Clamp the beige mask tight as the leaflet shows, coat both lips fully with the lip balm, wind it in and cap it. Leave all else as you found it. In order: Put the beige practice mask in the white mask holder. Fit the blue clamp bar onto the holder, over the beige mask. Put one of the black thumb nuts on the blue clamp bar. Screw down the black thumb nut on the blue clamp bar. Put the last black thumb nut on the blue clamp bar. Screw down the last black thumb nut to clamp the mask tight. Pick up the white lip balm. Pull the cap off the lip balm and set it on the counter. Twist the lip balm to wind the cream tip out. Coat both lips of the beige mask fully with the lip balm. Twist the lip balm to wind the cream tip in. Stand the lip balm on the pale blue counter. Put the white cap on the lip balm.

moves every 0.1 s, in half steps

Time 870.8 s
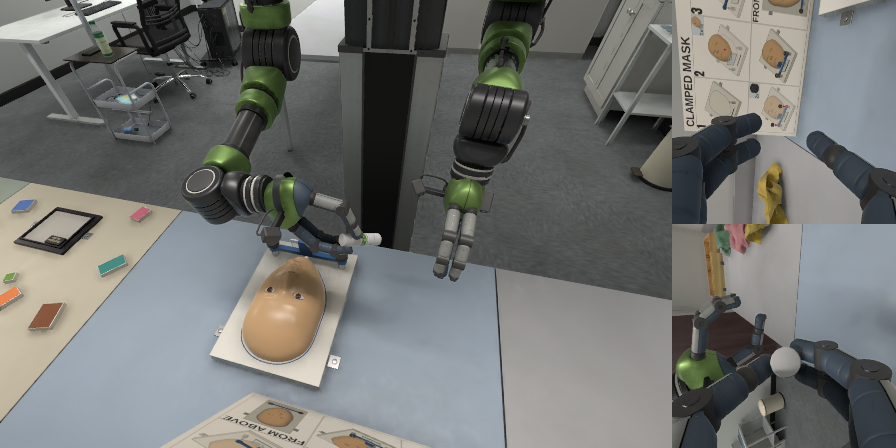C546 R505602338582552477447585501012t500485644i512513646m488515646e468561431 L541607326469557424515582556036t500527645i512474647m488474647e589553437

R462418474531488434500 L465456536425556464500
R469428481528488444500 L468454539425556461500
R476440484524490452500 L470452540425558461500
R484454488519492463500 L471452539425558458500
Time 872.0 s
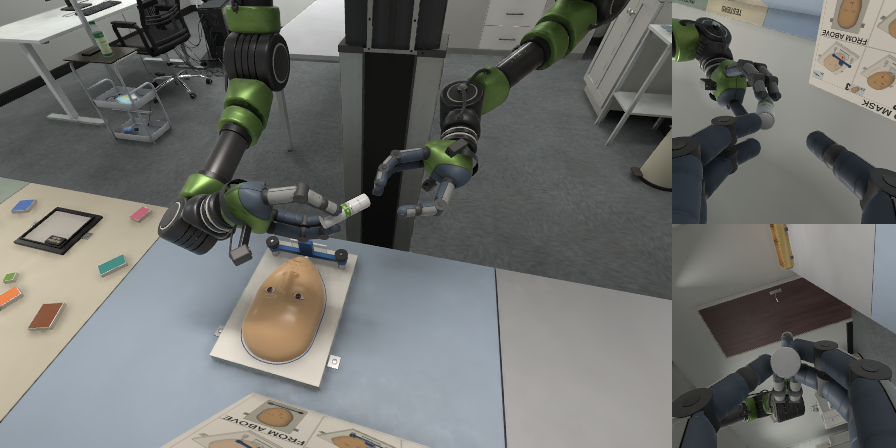C546 R498584333599511493490597520012t500485644i512513646m488515646e463559416 L521584344419508442557526422036t500527645i512474647m488474647e623541434

L463486512472516486500
L473492506485510492500
hold
hold
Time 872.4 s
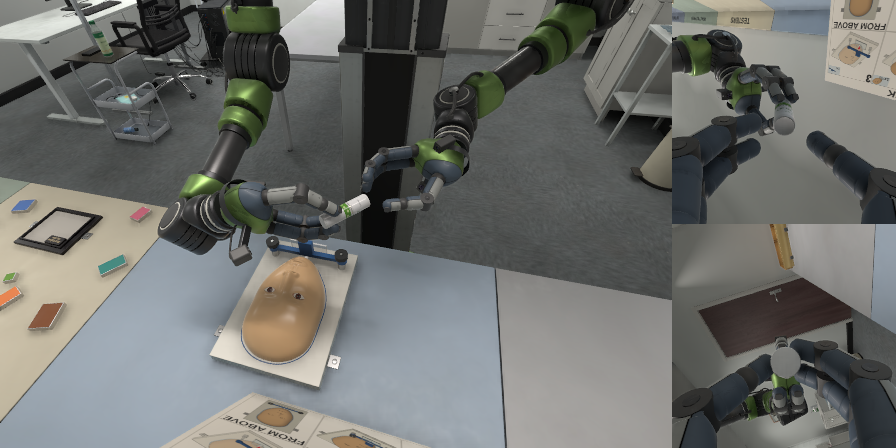C546 R498584333599511493490597520012t500485644i512513646m488515646e463559416 L517583344416507447554516417036t500527645i512474647m488474647e622542431

hold
hold
L487502491499502502500
L475504480
L463504475
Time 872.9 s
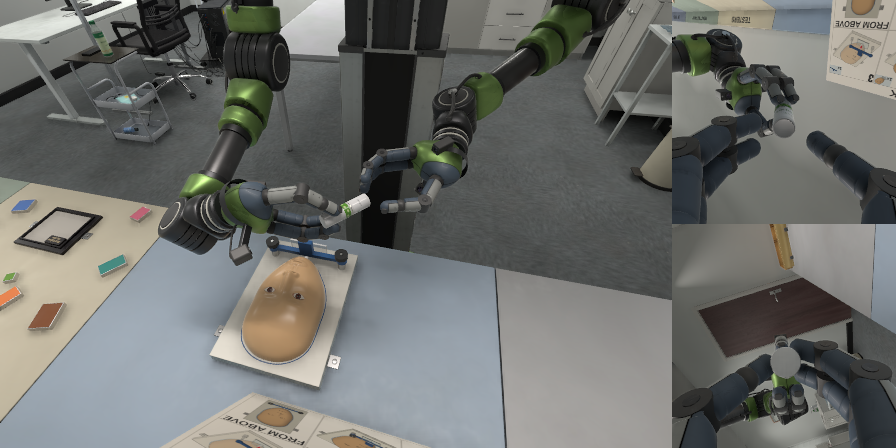C546 R498584333599511493490597520012t500485644i512513646m488515646e463559416 L515583343415506447553516417036t500527645i512474647m488474647e620544431

L462504477
L468502482
L475500486
L485500492
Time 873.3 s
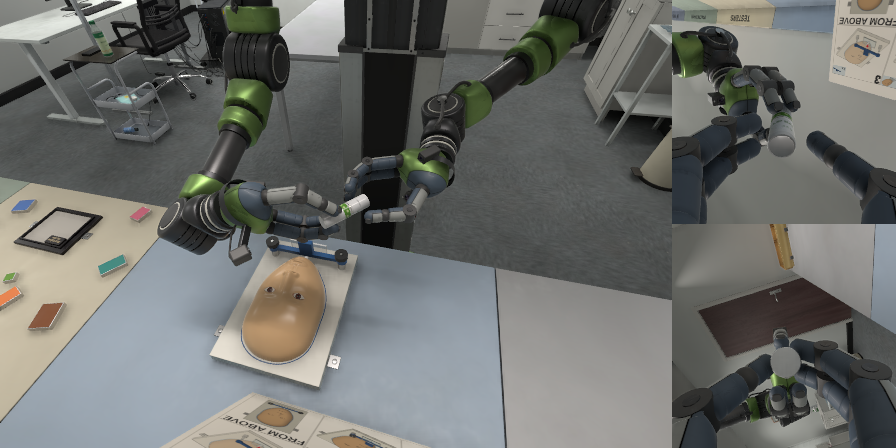C546 R498584333599511493490597520012t500485644i512513646m488515646e463559416 L510584339415506447553516417036t500527645i512474647m488474647e615547429

hold
hold
Lt500496500i500504500m500504500
Lt500495500i500505500m500505500
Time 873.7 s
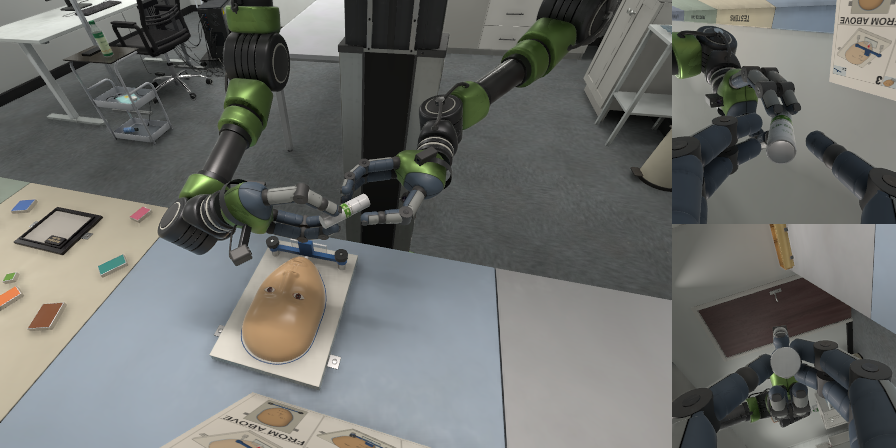C546 R498584333599511493490597520012t500485644i512513646m488515646e463559416 L509584339415506447553516417033t500526645i512475647m488475647e614548428

Lt500495500i500505500m500505500
Lt500495500i500505500m500505500
Rt500520491i500482492m500481491 Lt500495500i500505500m500505500
Lt500495500i500505500m500505500
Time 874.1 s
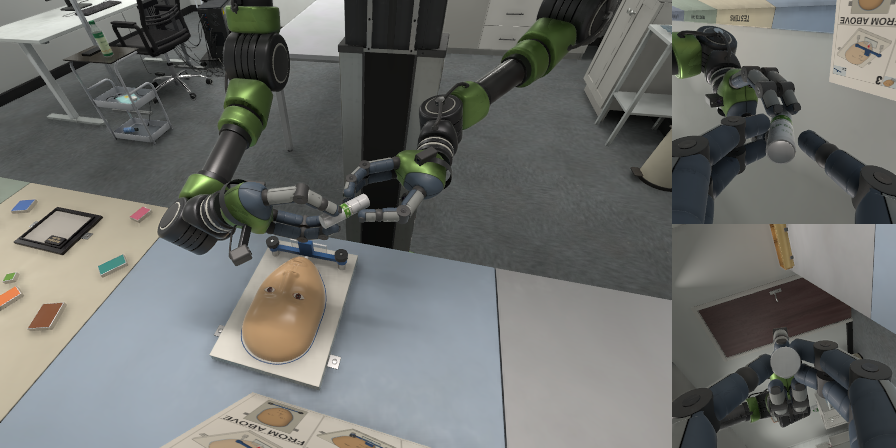C546 R498584333599511493490597520012t500485644i512513646m488515646e463559416 L509584339415506447553516417021t500519645i512481647m488481647e614548428

Lt500495500i500505500m500505500
Lt500495500i500505500m500505500
Lt500495500i500505500m500505500
Lt500501500i500500499m500505500
Lt500495498i500505498m500504498
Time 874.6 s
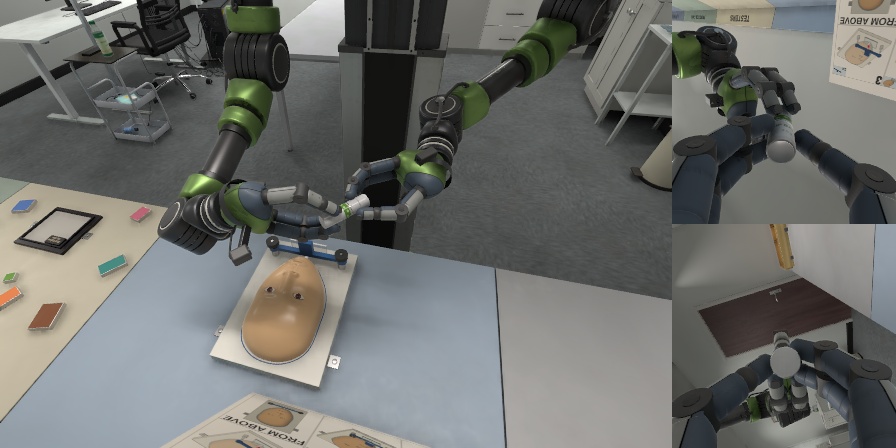C546 R498584333599511493490597520012t500485644i512513646m488515646e463559416 L509584339415506447553516417014t500516646i512484647m488486647e614548428

Lt500485493i500512495m500511495
Lt500479490i500516494m500513494
Lt500481491
Lt500483492
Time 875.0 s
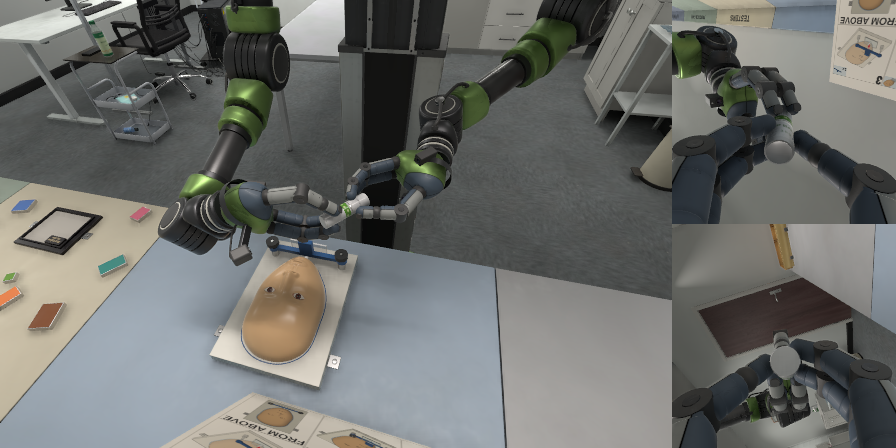C546 R498584333599511493490597520012t500485645i512513646m488514646e463560416 L509584339415506447553516417010t500513644i512485646m488487646e614548428

R499498502 Lm500513494
hold
hold
R496498499
R491500498
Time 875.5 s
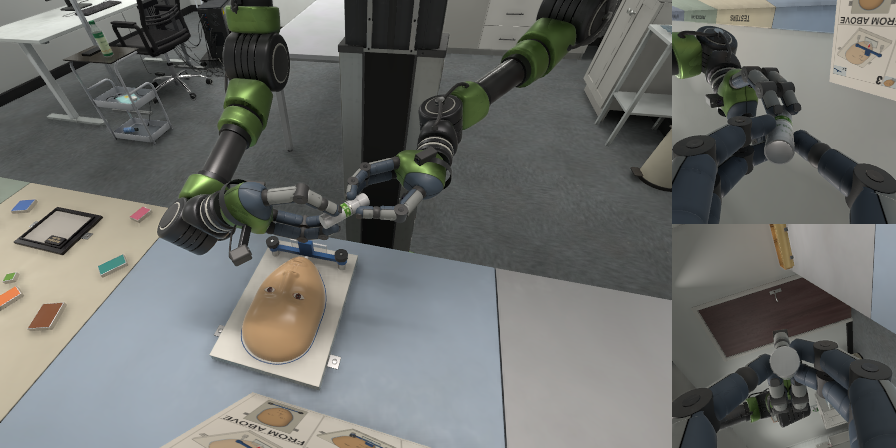C546 R498584333599511494490597520012t500485645i512513646m488514646e463559416 L509584339415506448553516417010t500514644i512485646m488487646e614548428

R488500495 Lt500482492i500516494m500514494
R483500493 Lt500480490i500518492m500516493
R481500491 Lt500484493i500515494m500513495
R478500489
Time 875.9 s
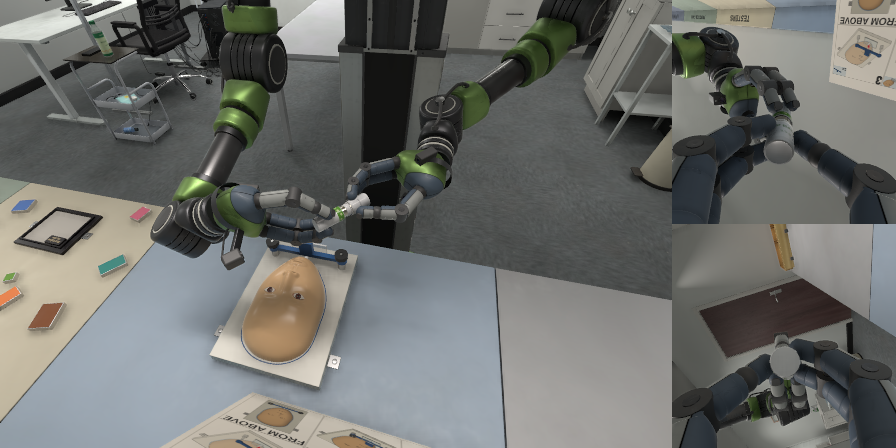C546 R495584332599511493490597520012t500485645i512513646m488514646e462559414 L509584339415506447553516417010t500513644i512485646m488487646e614548428

R474500485
R471502485
R471502485
R472502486
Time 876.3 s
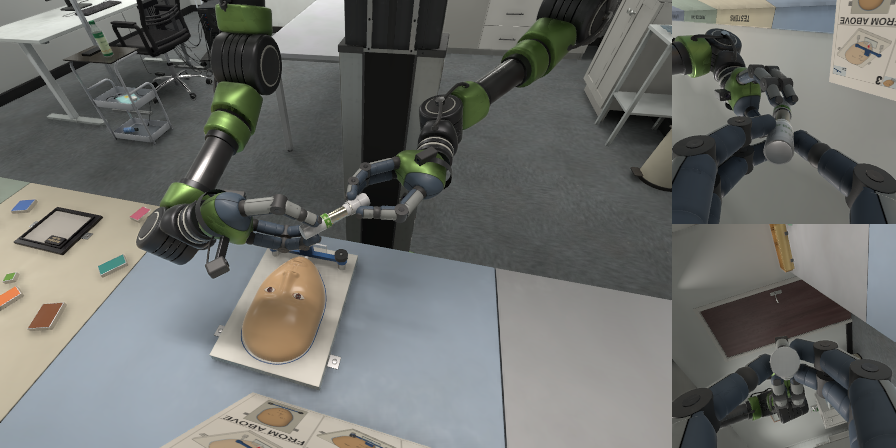C546 R491584329599511493490597520012t500485645i512513646m488514646e460558409 L509584339415506447553516417010t500513644i512485646m488487646e614548428

R477500487
R481500491
R488500495
hold
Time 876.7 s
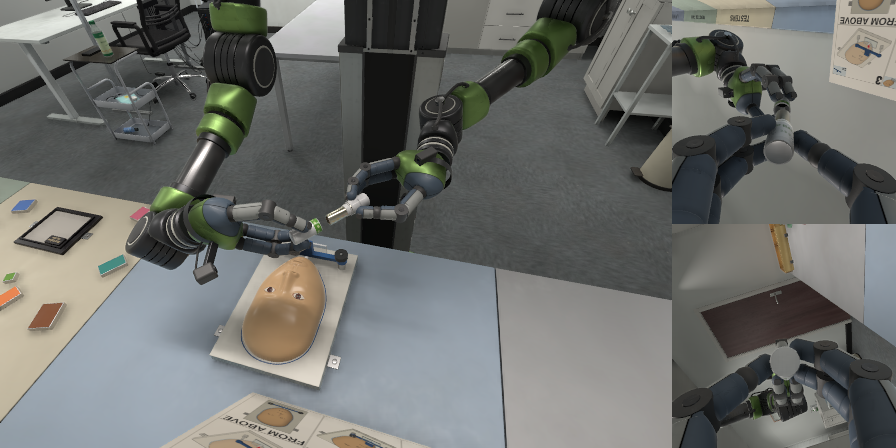C546 R487585327599511493490597520012t500485645i512513646m488514646e458557406 L509584339415506447553516417010t500513644i512485646m488487646e614548428

hold
hold
hold
R502508501496500507500
R504522501490500518500
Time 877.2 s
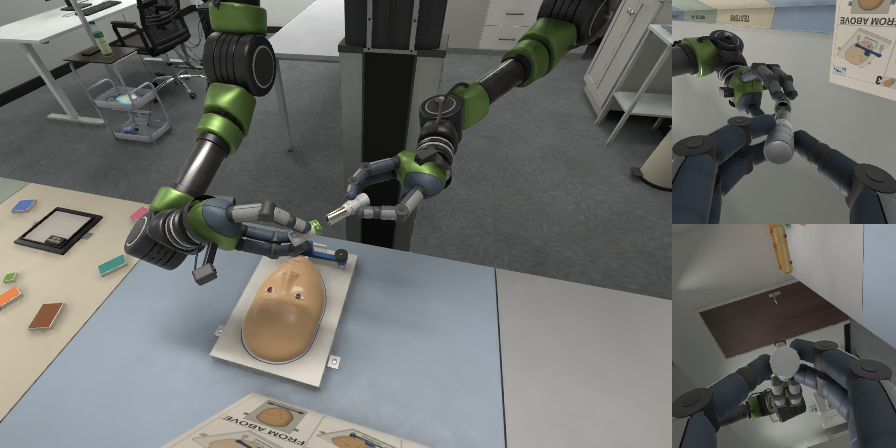C546 R487586327599513493488597519012t500485645i512513646m488514646e458557406 L509584339415506447553516417010t500513644i512485646m488487646e614548428

R512540505481502531500
R521554513473502543500
R532570521464500553500
R540582527459498562500
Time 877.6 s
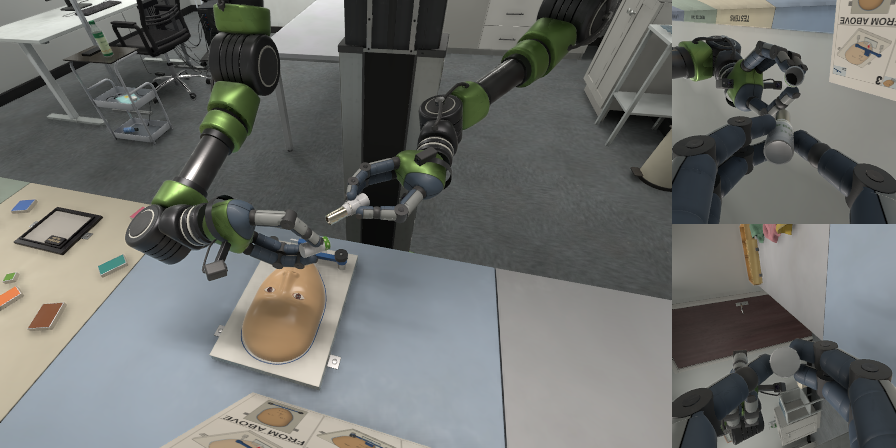C546 R490594328594531490469595507012t500485645i512513646m488514646e459558409 L509584339415506447553516417010t500513644i512485646m488487646e614548428

R546592530456496568500
R549598530456494571500
R551602529456494571500
R550604531456494571500
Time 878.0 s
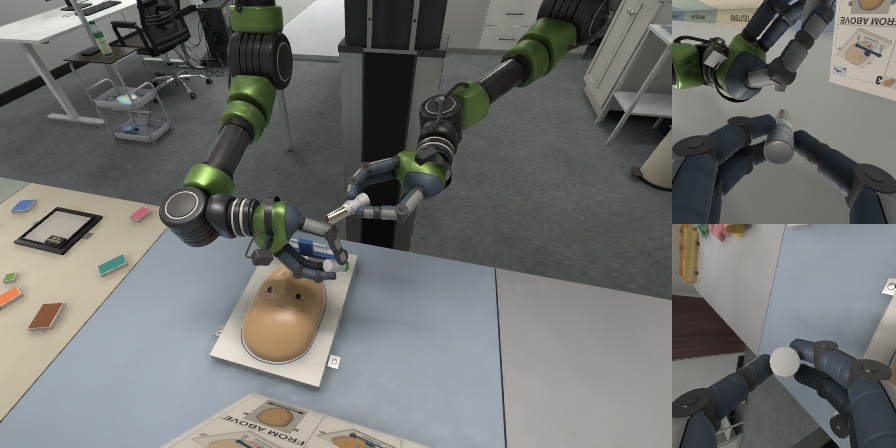C546 R499613333573565478432571481012t500485645i512513646m488514646e465560419 L509584339415506447553516417010t500513644i512485646m488487646e614548428

R547600531456494568500
R544596531457492564500
R541590529458490559500
R540586527462490555500
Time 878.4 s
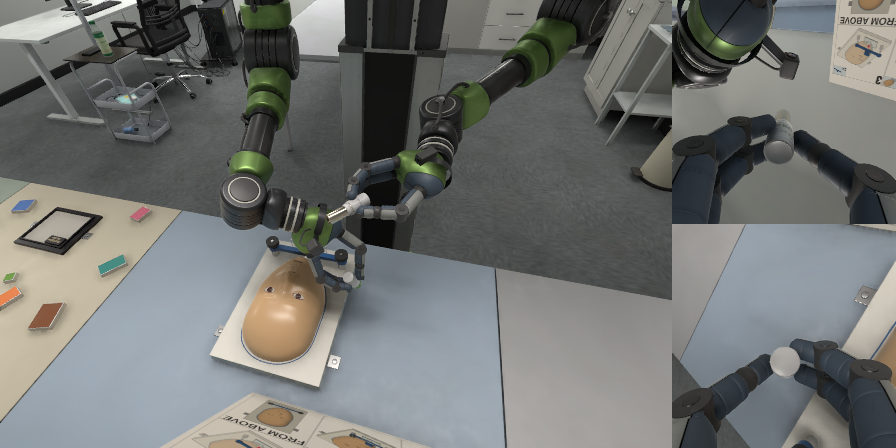C546 R506630337548580463414535464012t500485645i512513646m488514646e468561431 L509584339415506447553516417010t500513644i512485646m488487646e614548428

R537580525465490549500
R531576522469488542500
R525568520472488534500
R521562519476488527500
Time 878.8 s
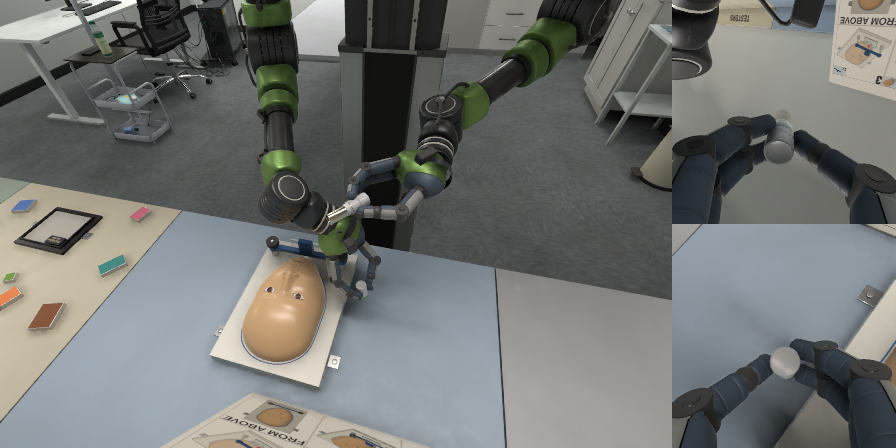C546 R510642340531581451411507454012t500485645i512513646m488514646e468561436 L509584339415506447553516417010t500513644i512485646m488487646e614548428

R517552515483492520500
R511546512488494514500
R505536507
R502528504t500515494i500486495m500486494
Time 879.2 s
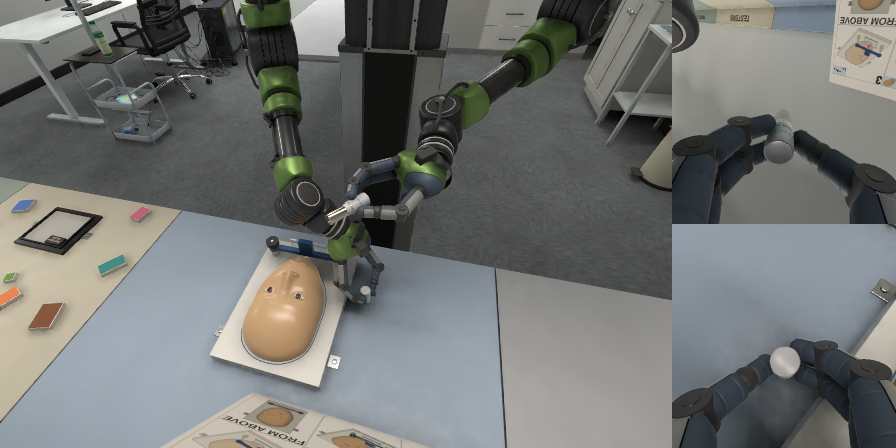C546 R512649341527580446413497451012t500485645i512513646m488514646e468561436 L509584339415506447553516417010t500513644i512485646m488487646e614548428

R500516500t500505498i500495498m500495498
R500508500t500499500i500501500m500501500
Rt500498500i500502500m500502500
Rt500497500i500503500m500503500
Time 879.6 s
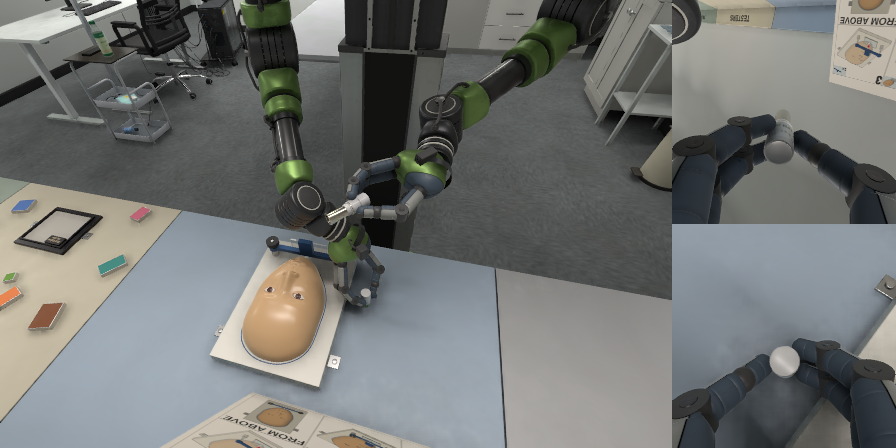C546 R512651341527580446413496451016t500483645i512515647m488516646e468561435 L509584339415506447553516417010t500513644i512485646m488487646e614548428

Rt500496500i500504500m500504500
Rt500493500i500509500m500507500
Rt500495500i500507500m500505500
Rm500504500
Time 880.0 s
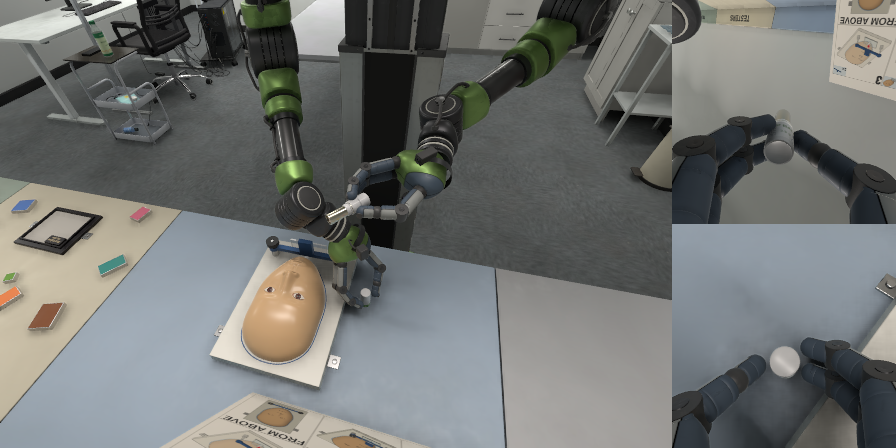C546 R512651341527580446413497451029t500476645i512523647m488522646e468561435 L509584339415506447553516417010t500513644i512485646m488487646e614548428

Lt500485494i500516494m500514494
Rm500503501
hold
hold
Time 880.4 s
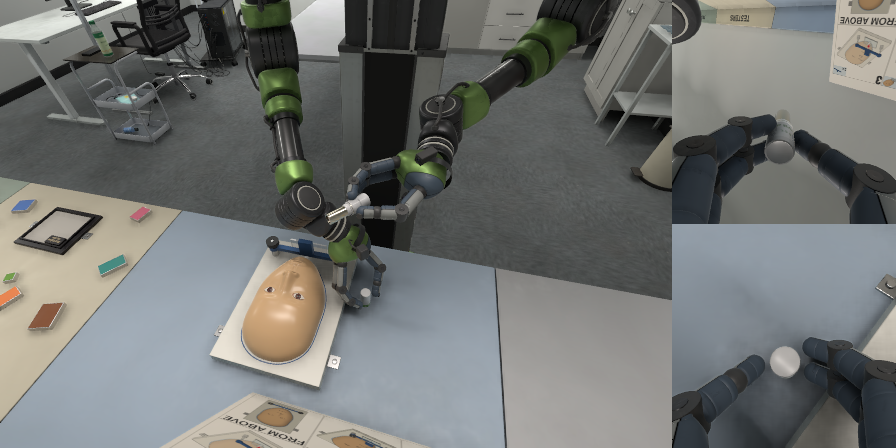C546 R512651341527580446413497451031t500476645i512523647m488523647e468561435 L509584339415506447553516417010t500514645i512485646m488488646e614548428

R497482503t500499500m500502500
R496462502503502497500m500502500
R487438497511506488500m500501500
R479422487520512475500m500499500
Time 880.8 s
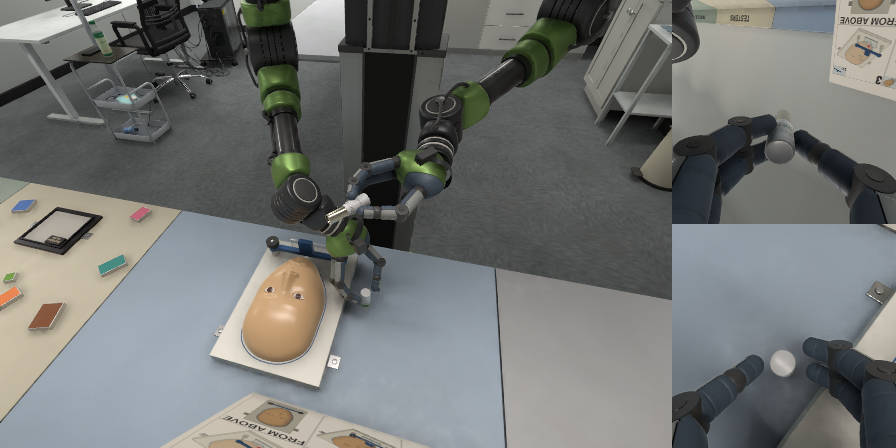C546 R511645341529581448412501453032t500475645i512523647m488525647e467561437 L509584339415506447553516417010t500514645i512485646m488488646e614548428

R467406477531516458500
R458398469542520444500
R450398464547520435500
R447402461547518432500
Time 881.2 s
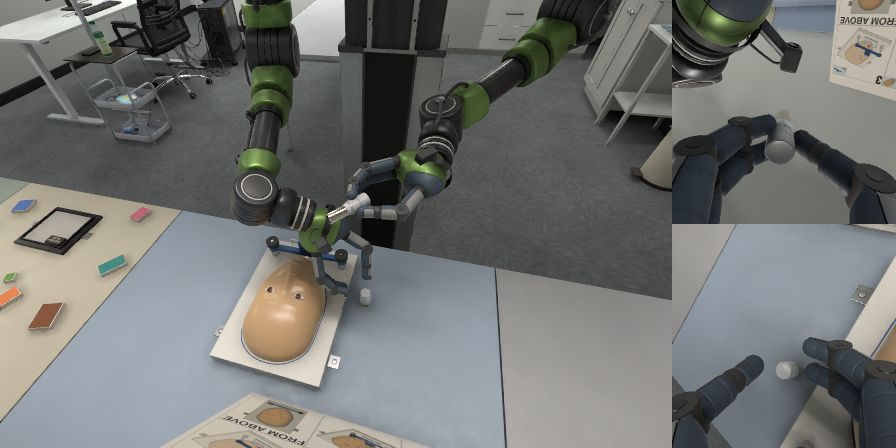C546 R505629337549579463414538467032t500475645i512523647m488524647e468561433 L509584339415506447553516417010t500514645i512485646m488488646e614548428

R445406462544516429500
R445408465542514428500
R447408467539512428500
R447408469539512428500
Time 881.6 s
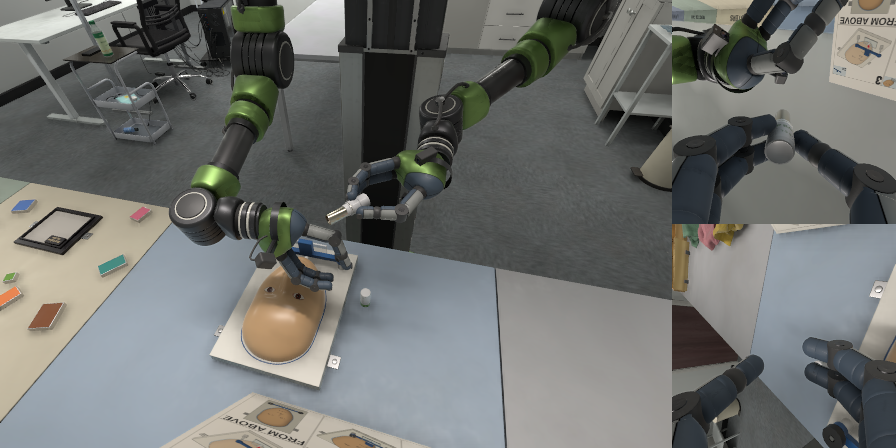C546 R498615331573564475432572485032t500475645i512523647m488524647e465560421 L509584339415506447553516417010t500514645i512485646m488488646e614548428

R452406473537510428500
R458406479535508430500
R465408485531504434500
R475412492529500440500
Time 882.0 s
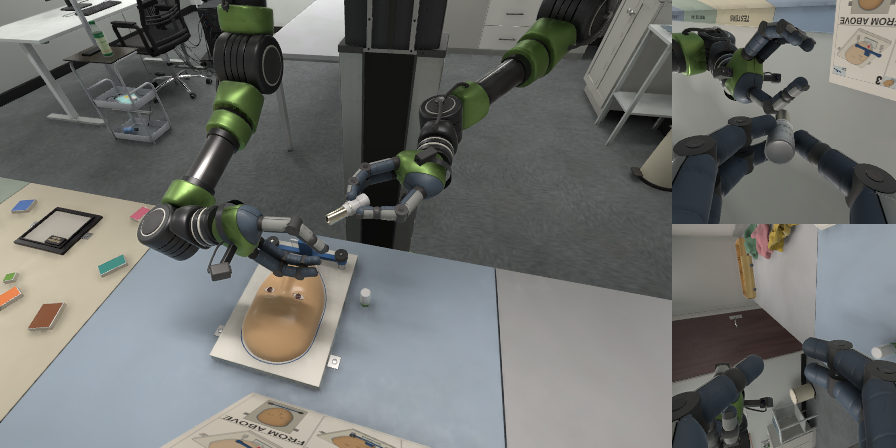C546 R490597327593532482469595508032t500475645i512523647m488524647e461558412 L509584339415506447553516417010t500514645i512485646m488488646e614548428

R484422500524496449500
R492432506518494455500
R502450513512496468500
R512466516507496480500
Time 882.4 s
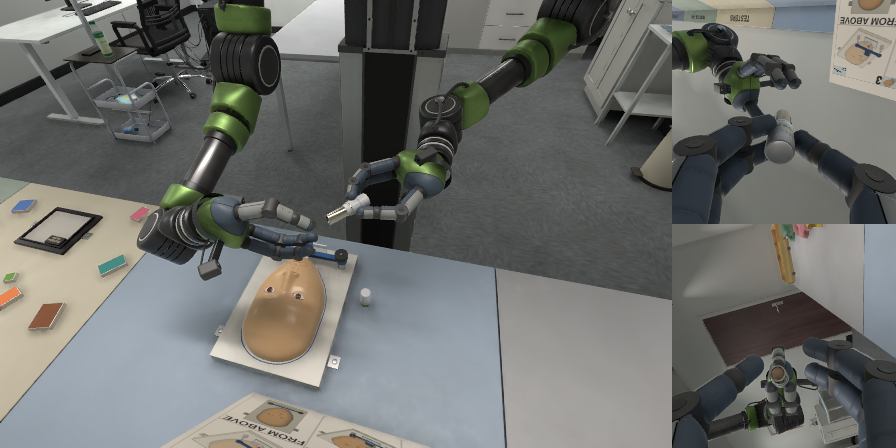C546 R489586328599510487492598518032t500475645i512523647m488524647e460558410 L509584339415506447553516417010t500514645i512485646m488488646e614548428

R514482515504498490500
hold
hold
hold
hold
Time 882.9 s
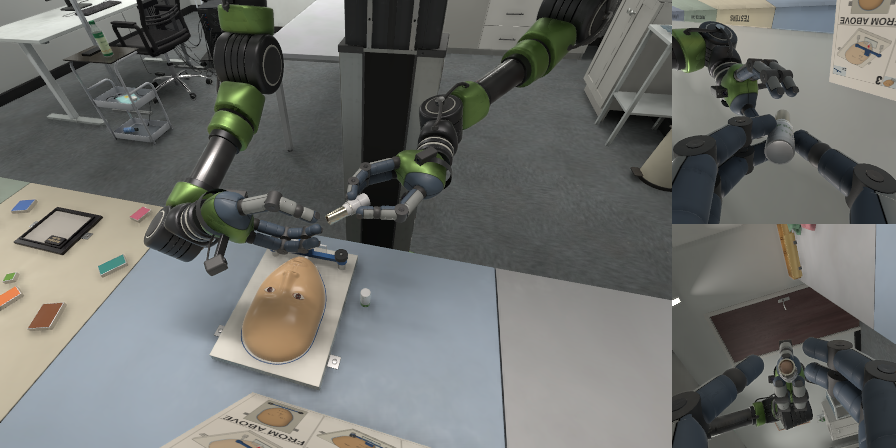C546 R491584329599507488495598519032t500475645i512523647m488524647e461558411 L509584339415506447553516417010t500514645i512485646m488488646e614548428

R513498509500502500500
R527498518499504502500t500503501i500498500m500497500
R537496525t500502499m500497499
R537496527t500502500i500498500m500497500
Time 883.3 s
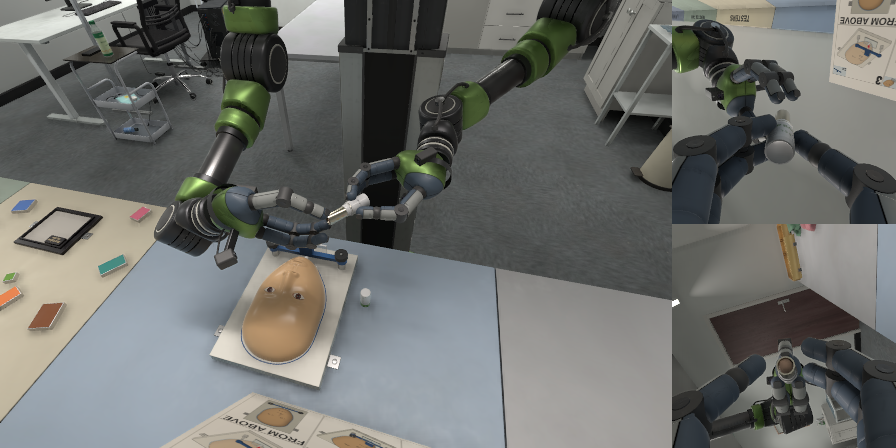C546 R495584331599508486495598519028t500477645i512522647m488522646e463559415 L509584339415506447553516417010t500514645i512485646m488488646e614548428

R531496522500500500500t500502499i500498499m500498499
R524498518t500505499i500496499m500496499
R514498512t500500501i500499500m500499500
R508500507t500502500i500497500m500497500
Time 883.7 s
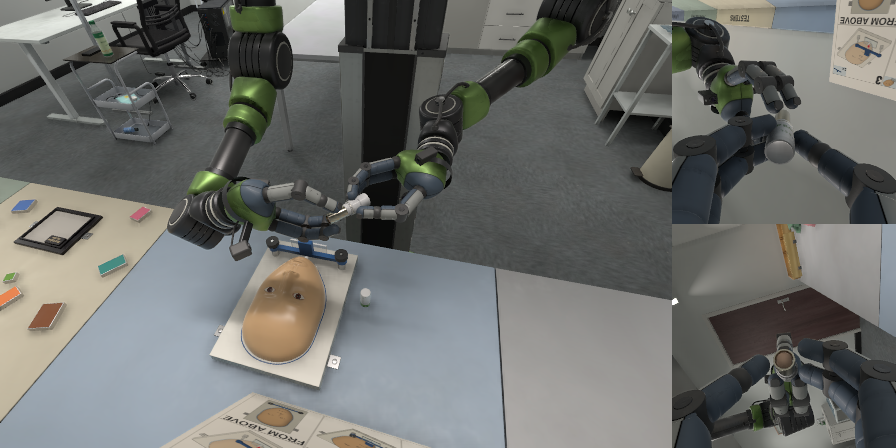C546 R498584334599508486495598519024t500479645i512520646m488519646e465560420 L509584339415506447553516417010t500514645i512485646m488488646e614548428

Rt500498501i500501501m500502501
Rt500503500i500497500m500497500
Rt500504500i500496500m500496500
Ri500495500
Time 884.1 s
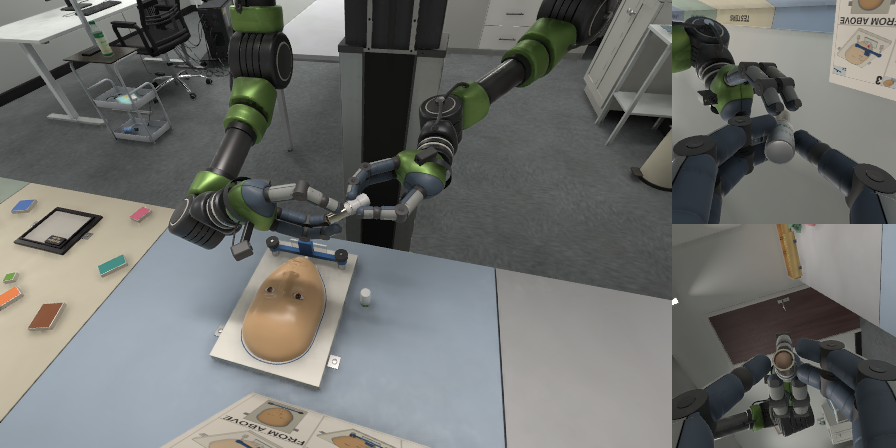C546 R499584334599508486495598519018t500482645i512517646m488517646e465560420 L509584339415506447553516417010t500514645i512485646m488488646e614548428

Rt500504500i500496500m500496500
Rt500504500i500496500m500496500
Rt500504500i500495500m500496500
Rt500502500m500496500
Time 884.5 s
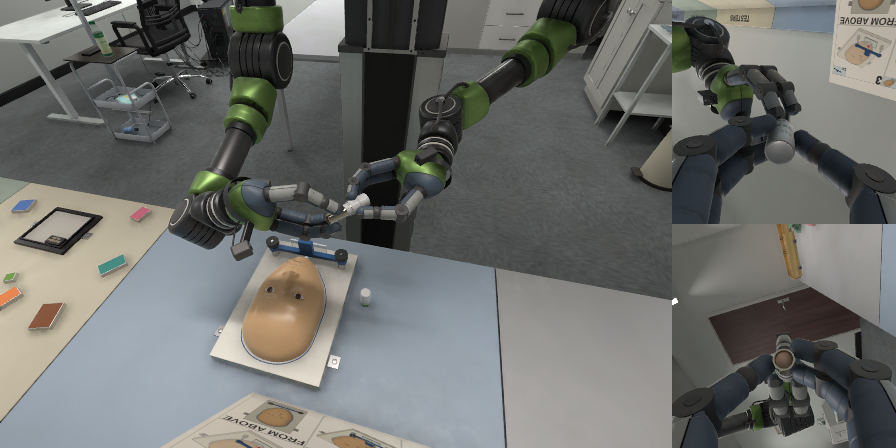C546 R499584334599508486495598519011t500485645i512513647m488514647e465560420 L509584339415506447553516417010t500514645i512485646m488488646e614548428

Rt500501500i500499500m500499500
Rt500504499i500498499m500498499
Rt500507497i500496498m500496498
Rt500509496i500494497m500494497
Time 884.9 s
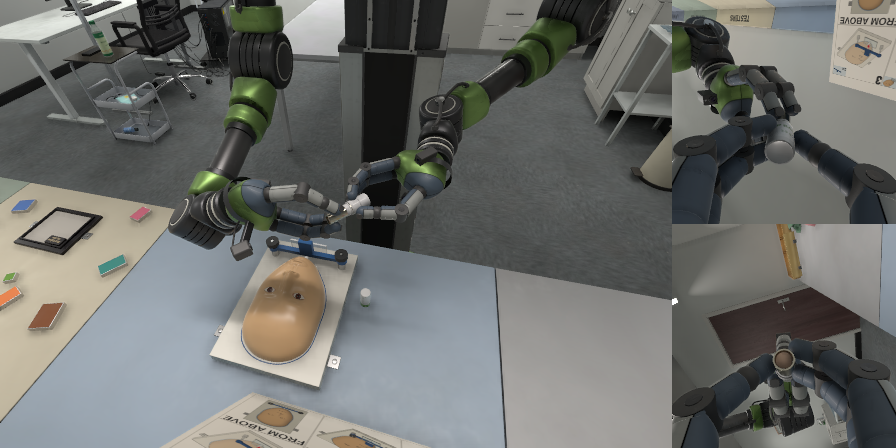C546 R499584334599508486495598519010t500486645i512512647m488513646e465560420 L509584339415506447553516417010t500514645i512486646m488488646e614548428

hold
Ri500494498m500493498
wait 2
L500500503518500513500
L500500503537498525500
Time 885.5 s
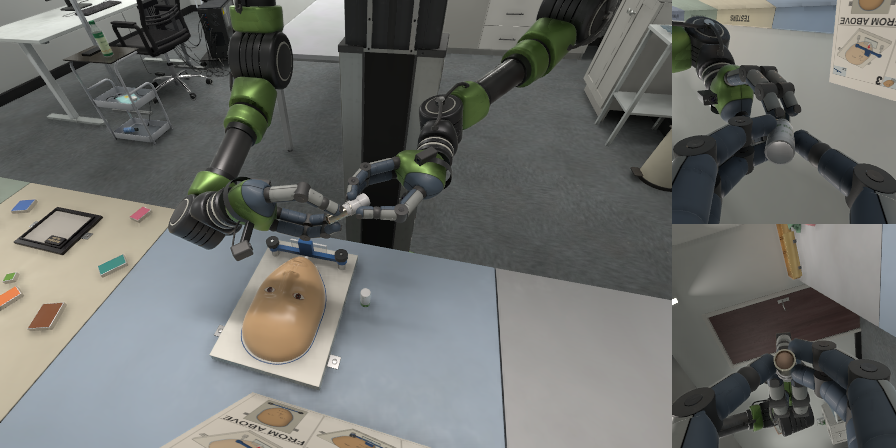C546 R499584334599508486495598519009t500486645i512512646m488513646e465560420 L509584339415506447553516417010t500514645i512486646m488488646e614548428

L500502503559496539500
L502502504572494545500
L500500506577494549500
L499498504577494549500
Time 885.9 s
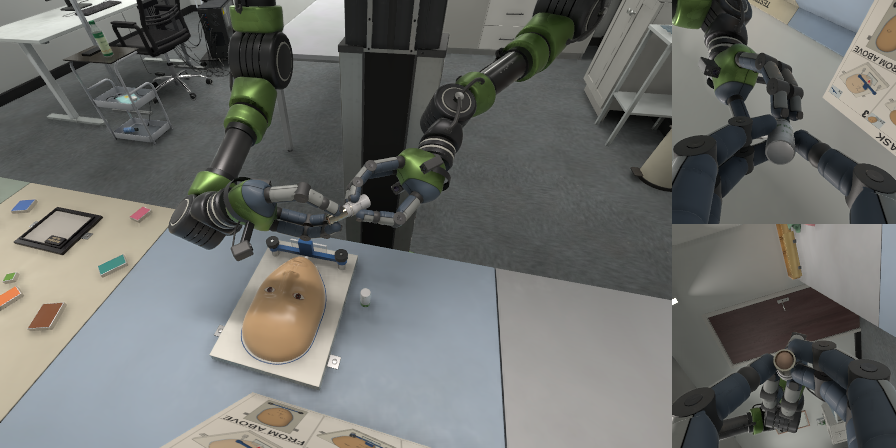C546 R499584334599508486495598519009t500486645i512512646m488513647e465560420 L509584339415505447546558433010t500514645i512486646m488488646e613547432

L498500506575496548500t500482492i500518492m500515493
L499500504574496546500t500481491i500519491m500516492
L498500506574496549500t500478489i500521490m500518491
L498500506578494550500t500477489i500521490m500519491
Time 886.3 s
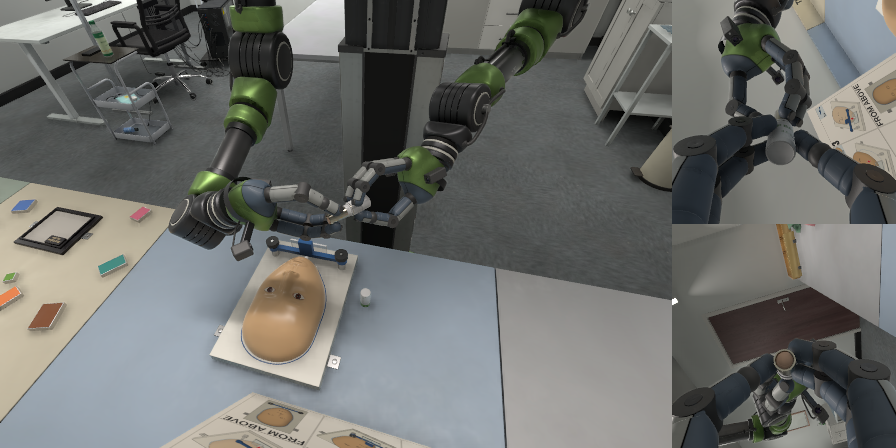C546 R499584334599508486495598519009t500486645i512512646m488513647e465560420 L509585339416504446527590466010t500514645i512486646m488488646e607547438

R499498502 L498498506584494556500
L496498507592494559500
L496496507596494563500
L496496507598496565500
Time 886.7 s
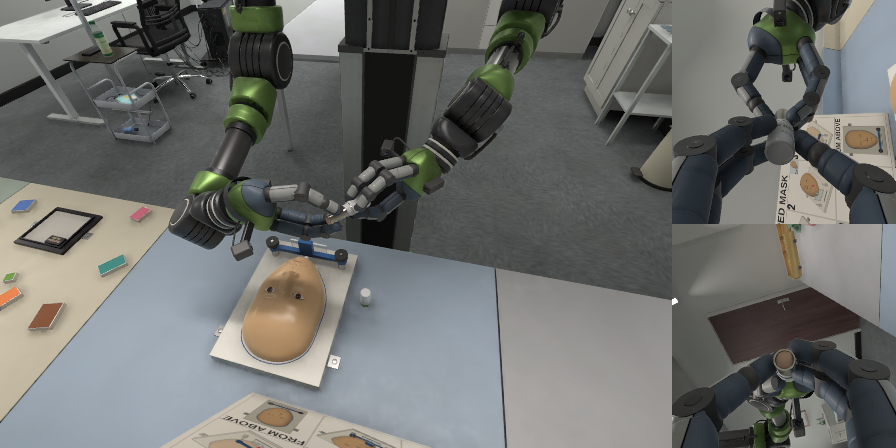C546 R499584334599508486495598519009t500486645i512512646m488513647e465560420 L509585339417504444499600508009t500514645i512486646m488488646e597549442

L498496506598496565500
L499496504598496565500
L500494506599494563500t500482492i500518492m500515493
L500494506599494563500t500485494i500516494m500513495
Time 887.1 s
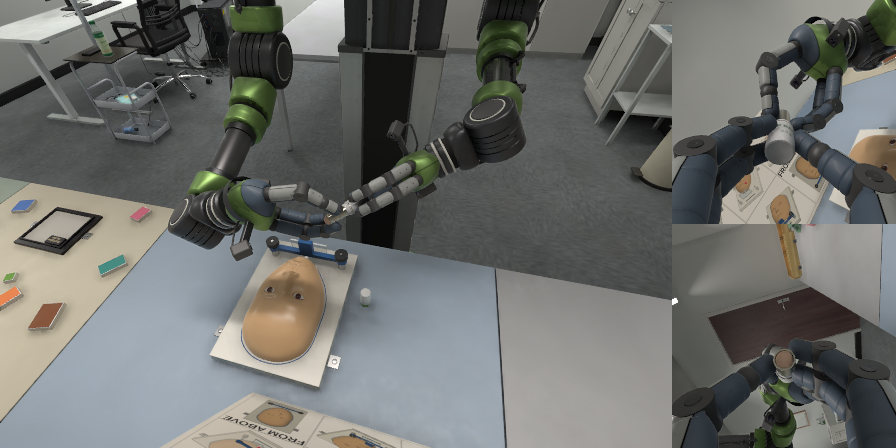C546 R498584334599508486495598519009t500486645i512512646m488513646e465560420 L508584340418505443461568562010t500514645i512486646m488488646e587552441

L500494506599494563500t500483493i500517493m500514494
L500496503598494565500
L500496503598494565500t500484493i500516493m500513494
L502496501596494563500
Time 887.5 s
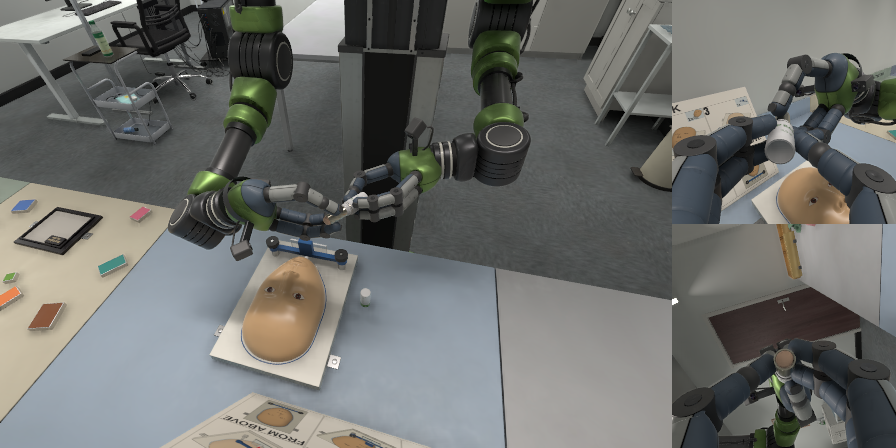C546 R498584334599508486495598519009t500486645i512512647m488512646e465560420 L508584340418507443444507582010t500514645i512486646m488488646e583554437

L502496501596492563500
L502496501593492561500
L502496501581494553500
Rt500504499i500496499m500496499 L503496503562496541500
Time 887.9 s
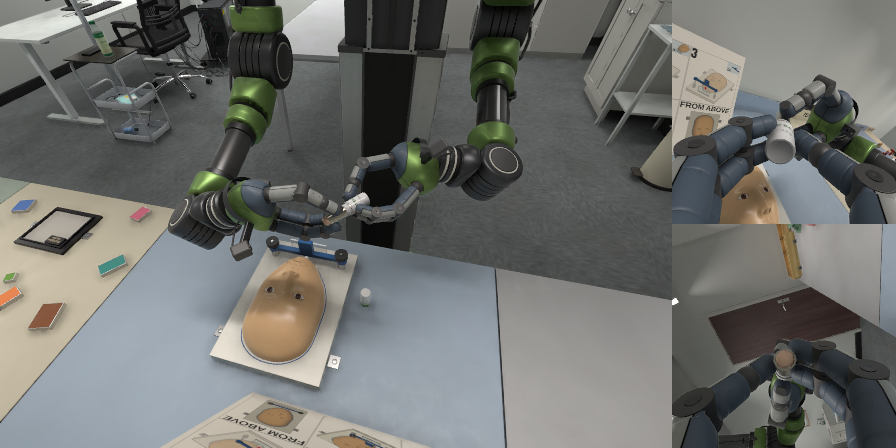C546 R498584334599508486495598519009t500486645i512512647m488512646e465560420 L508583340418508444447452570010t500514645i512486646m488488646e583554436

Rt500501500i500499500m500499500 L503498503537498525500
Rt500499500i500501500m500501500 L502498504516498512500
Rt500498500i500503500m500503500 L500498503
Rt500497500i500504500m500504500
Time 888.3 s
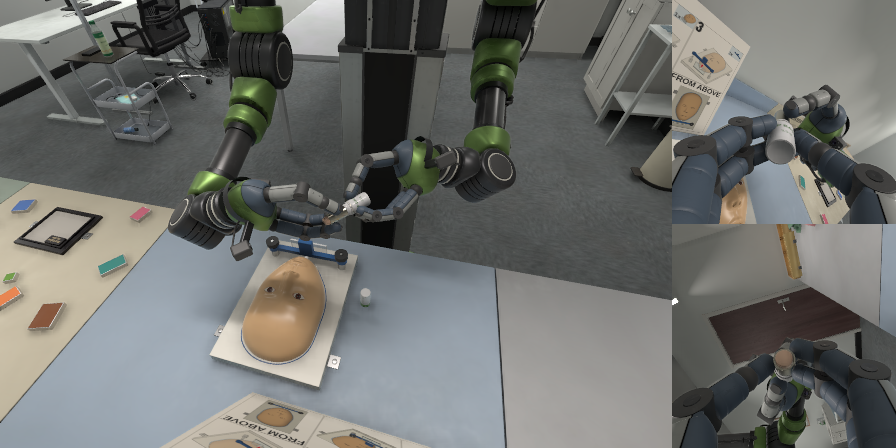C546 R498584334599508486495598519013t500484645i512514647m488513647e465560420 L508583340417508444455431556010t500514645i512486646m488488646e584554436

Rt500494500i500508500m500508500
Rt500492500i500508500m500508500
Rt500494500
hold
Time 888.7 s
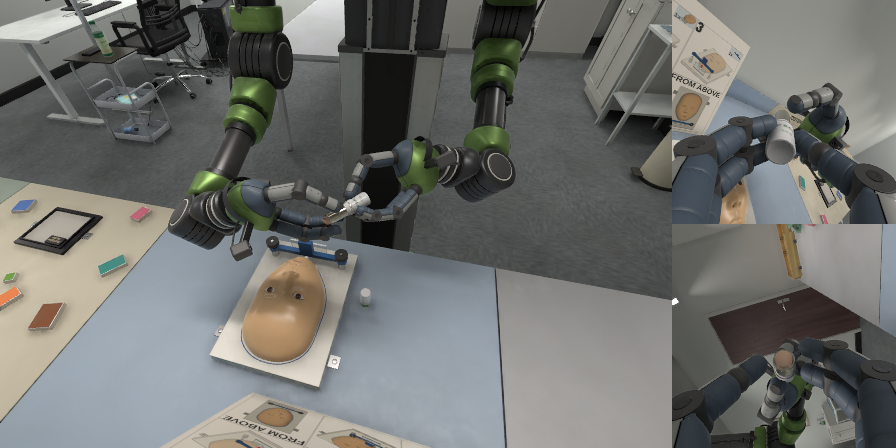C546 R498584334599508486495598519028t500477645i512521647m488521647e465560420 L508583340417508444455431556010t500514645i512486646m488488646e585554436

hold
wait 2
R487500494 L507496514501504496500
R472500483 L510492528502510491500
R452502473500504503500 L500488540507520480500
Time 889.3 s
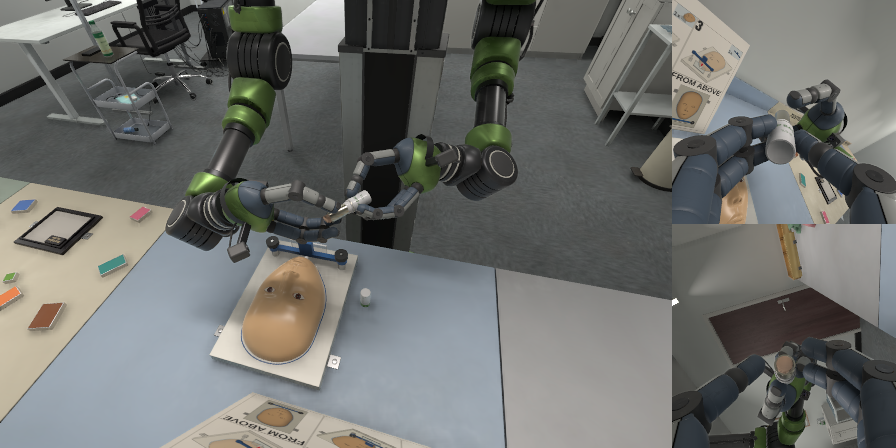C546 R497584333599508486495598519030t500476645i512523647m488523647e464560418 L509583341417510446455431557010t500514645i512486646m488488646e584553437

R440502468503506505500 L483488546512530468500
R433498470506514511500 L468496549518532452500
R436496476508520515500 L461508548522530442500t500483492i500517492
R448494483507522517500 L456524547524522433500t500481491i500519491m500515493
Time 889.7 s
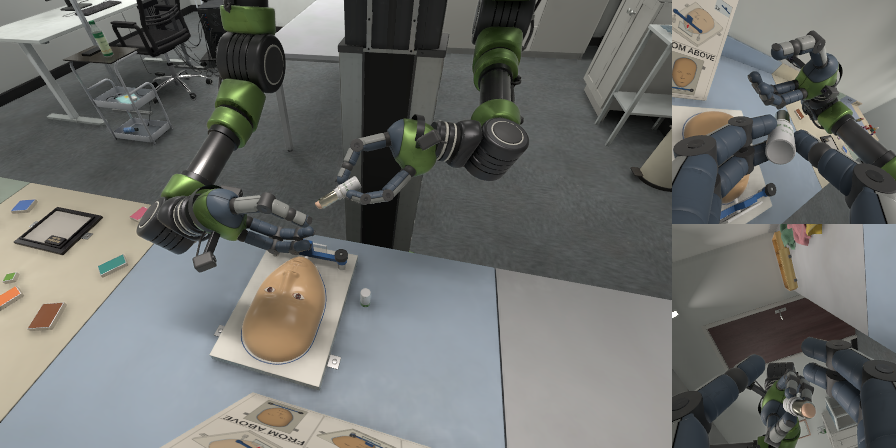C546 R486584327597513480491597522030t500476645i512523647m488523647e461559415 L504583349414534462449437559010t500514645i512486646m488488646e586552440

R461494490507520514500 L452536543525514429500t500478489i500521490m500517492
R477494496505512510500 L446550540524504428500t500477489i500522490m500518492
L441560536522496426500
L436568534517486427500
